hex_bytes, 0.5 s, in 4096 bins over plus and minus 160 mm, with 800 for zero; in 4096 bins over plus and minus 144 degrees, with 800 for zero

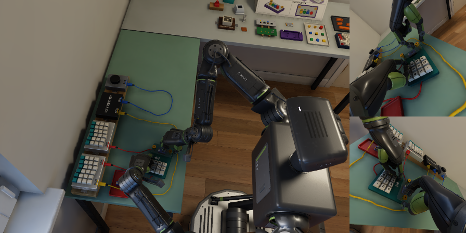R 31 1086 538, -1 100 1, -93 -1 36, 22, tips 15 28 124, 24 65 125, 6 65 126, -10 41 65, -21 40 59. L -74 1128 466, 2 99 10, -18 11 -98, 0, tips 33 -78 94, 29 -110 121, 6 -40 64, -10 -38 59, -22 -38 55. Base. Camera 1140, 4 84 55, 100 -4 0

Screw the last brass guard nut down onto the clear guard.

7E28057E37F982A516C6C8008008008008008008008008008008008007FA7F680C8077F07FD7FE7FF800FFF8008008007FF8047F4800800800800800800800800800800800800
